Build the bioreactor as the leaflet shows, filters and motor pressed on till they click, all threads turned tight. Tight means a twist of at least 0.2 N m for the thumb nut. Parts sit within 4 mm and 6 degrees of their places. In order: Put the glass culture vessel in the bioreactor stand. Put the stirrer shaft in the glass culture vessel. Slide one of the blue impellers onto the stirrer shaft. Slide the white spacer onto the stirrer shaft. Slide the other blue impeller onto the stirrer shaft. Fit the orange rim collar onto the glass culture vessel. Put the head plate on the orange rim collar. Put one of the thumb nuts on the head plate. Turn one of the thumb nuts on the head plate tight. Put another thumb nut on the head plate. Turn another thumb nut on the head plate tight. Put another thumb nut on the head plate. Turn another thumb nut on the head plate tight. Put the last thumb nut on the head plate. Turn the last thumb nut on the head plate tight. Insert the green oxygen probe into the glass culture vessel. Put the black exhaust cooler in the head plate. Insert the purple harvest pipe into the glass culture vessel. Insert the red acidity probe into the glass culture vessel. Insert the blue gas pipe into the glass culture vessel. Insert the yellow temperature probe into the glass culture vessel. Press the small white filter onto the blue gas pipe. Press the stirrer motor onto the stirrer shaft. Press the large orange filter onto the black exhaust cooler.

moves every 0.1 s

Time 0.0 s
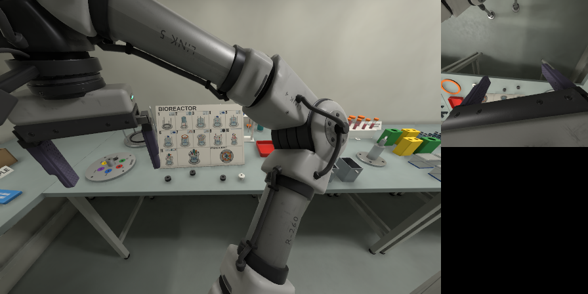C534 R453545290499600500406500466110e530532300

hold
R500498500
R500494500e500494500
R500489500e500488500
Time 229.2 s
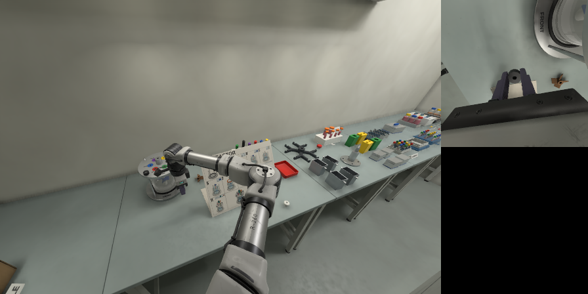C534 R446647367500600501454499589024e525585323

R447477482499479500500
R446477481500478500500e459492513
R446477481500478500500e457493511
R446477481500478500500
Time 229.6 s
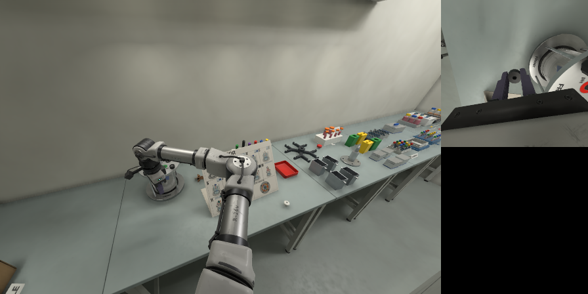C534 R423637358500600500428500570024e508581329

R446477482500478500500
R446478481500479500500
R446477482501479500500
R446477482501478500500
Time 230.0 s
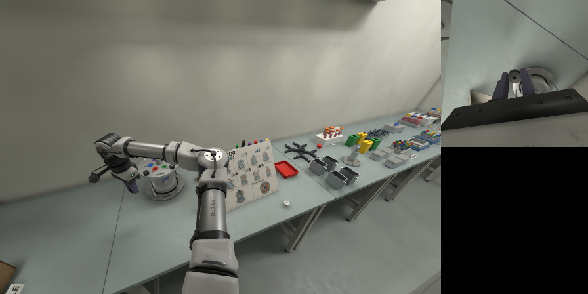C534 R399627350501600500410500543024e486576330

R447478482500478501500
R451480483500481501500
R458482485500484500500
R470487490500488500500
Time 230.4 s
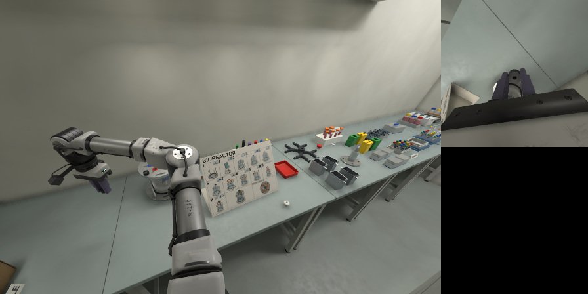C534 R378618343500600500401500515024e466572327

R481492494500492500500
R492497498
R498499499
hold
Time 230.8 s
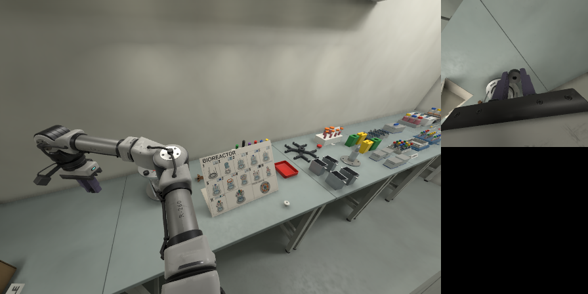C534 R373616341500600500400500508024e461571325

R500500500
hold
B505497500
B514491500
B525483500
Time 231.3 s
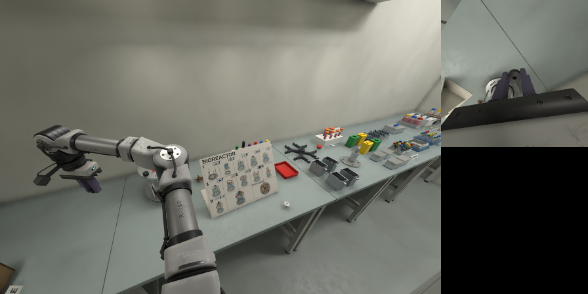C534 R373616342500600501400500508024e461571326

B534477500
B542472499
B548468499
B552465500
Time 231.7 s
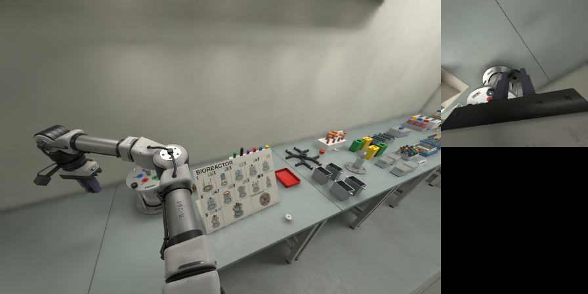C534 R373616342500600500400500508024e461571326

B554464500
B555464500
B553465500
B548468500
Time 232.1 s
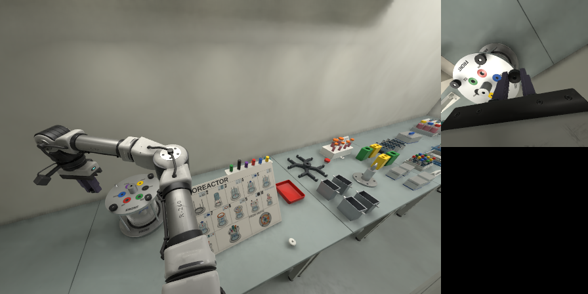C534 R373616341500600500400500508024e461571325

B542472499
B535477499
B526482500
B516489500
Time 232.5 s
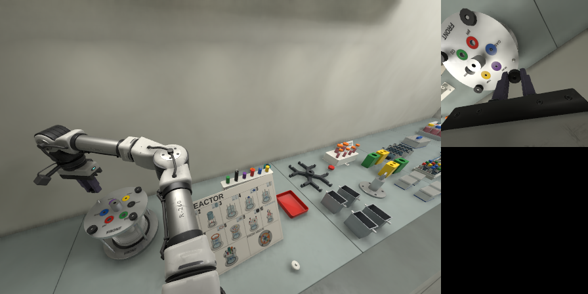C534 R373616341500600500400500508024e461571325

B507496500
hold
hold
hold
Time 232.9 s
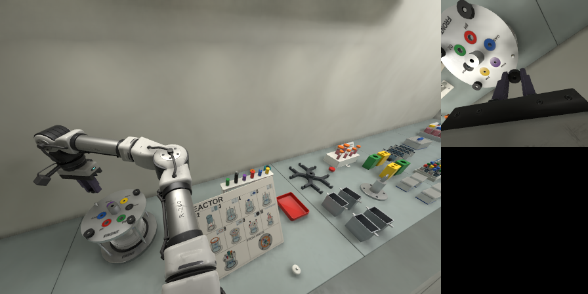C534 R373616341500600500400500508024e461571325

hold
hold
hold
R501500497
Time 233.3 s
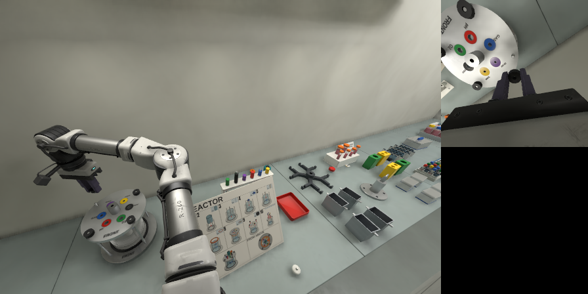C534 R373616341500600500400500508024e461571325

R501502495
R501508495
R501513497
R500513499
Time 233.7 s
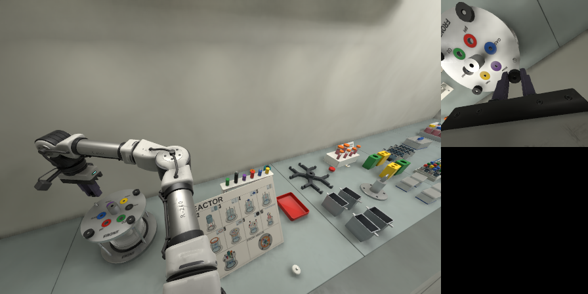C534 R374620340500600500400500508024e462572326

R500509501
R500505500
R500502500
hold
hold
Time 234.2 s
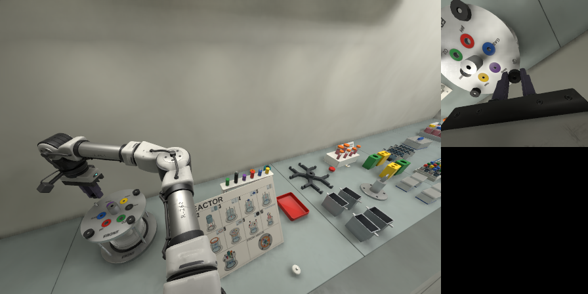C534 R374622340500600500400500508024e462573326

hold
R500501499
R500502498
R499502497
R499502496
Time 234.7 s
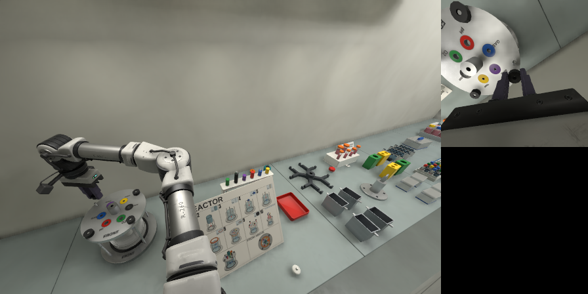C534 R373622339500600500400500508024e462574326

R498502495
R498502495
R499503495
R499503496
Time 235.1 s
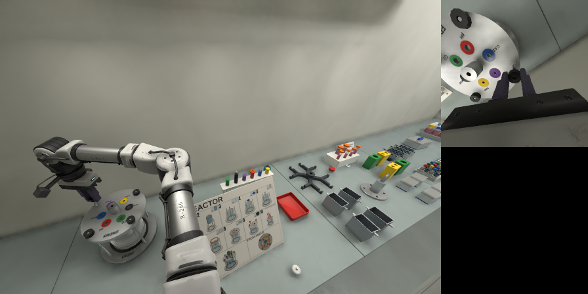C534 R373624337500600500400500508024e461574326

R499503496
R499503496
R499504497
R499505499
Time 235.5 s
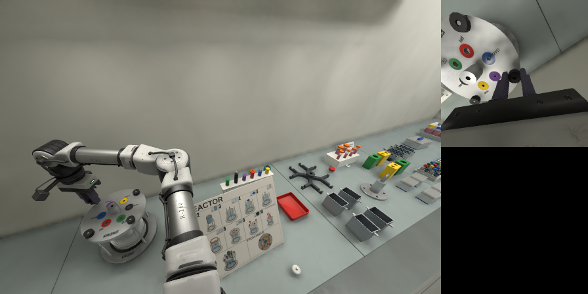C534 R372625335500600500400500508024e461575326

R499505499
R500505500
R500505500
R500505500
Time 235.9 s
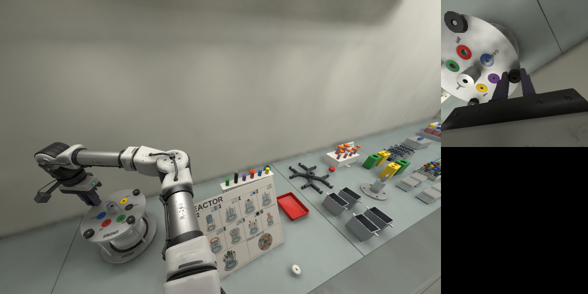C534 R372627335500600500400500508024e461576326

R500505500
R500506500
R500506500
R500506500
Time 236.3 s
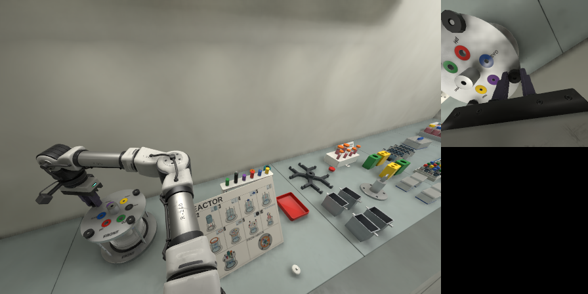C534 R372629336500600500400500508024e461577326

R499507500
R499499500
hold
hold
hold
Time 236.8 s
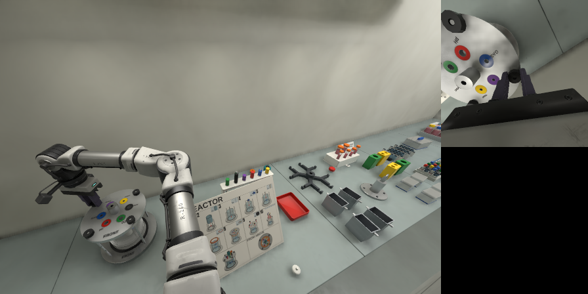C534 R372629335500600500400500508024e461577326

hold
hold
R500500500
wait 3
R499499500500507500506
R499498500500518500500
R499499500501534500500
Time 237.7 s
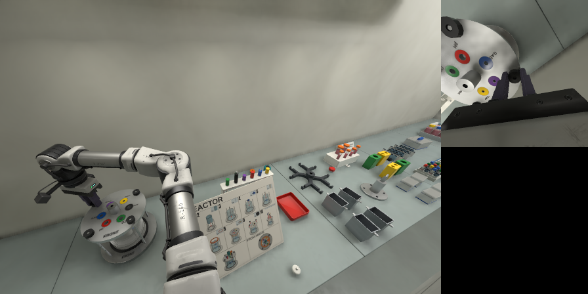C534 R372629335500600500402500520024e461576326

R500499500501547500500
R500499500501554501500
R500499499501556501500
R500499499501556500500
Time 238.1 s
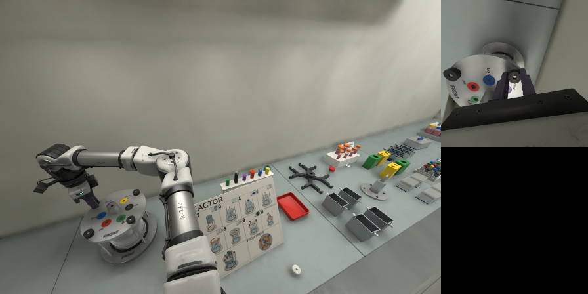C534 R372629335500600500443500582025e462575326

R500499499501555500500
R500499499501555500500
R501499499501556500500
R501499499501556500500
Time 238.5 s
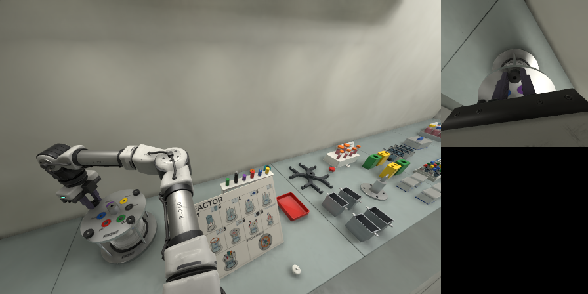C534 R372629335500600500521500598025e461573326

R501499498501556500500
R501499498501555500500
R501499498501555500500
R500499498500556499500
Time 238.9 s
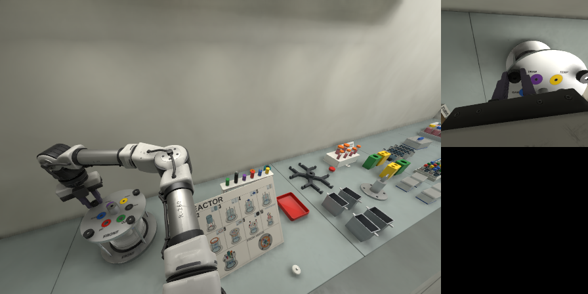C534 R372629336499600500586500551025e462571325

R500499498500556500500
R500499497500555500500
R500499497500555500500e499497500
R500499497500556500500
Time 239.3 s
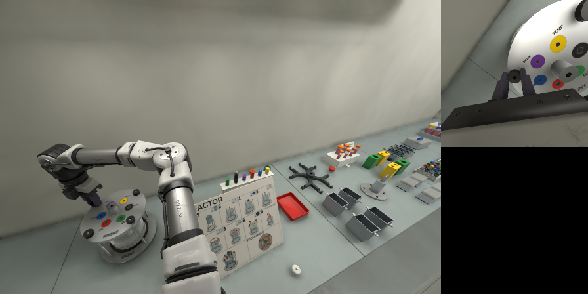C534 R372629336500600500596500471024e462569325

R500499498500556500500
R499499498501555500500
R499499498501553500511
R499499498500540500500
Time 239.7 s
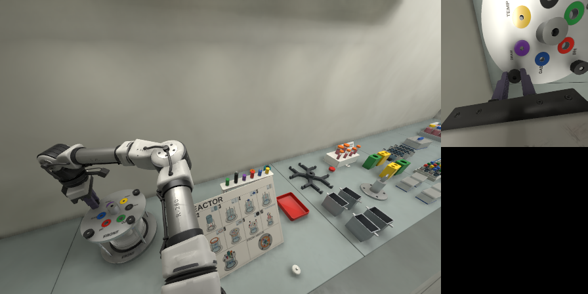C534 R372629336500600500544500410024e461567325

R499499498500524500500
R499499498500504500500
R499499498500486500500
R500500500500467500500
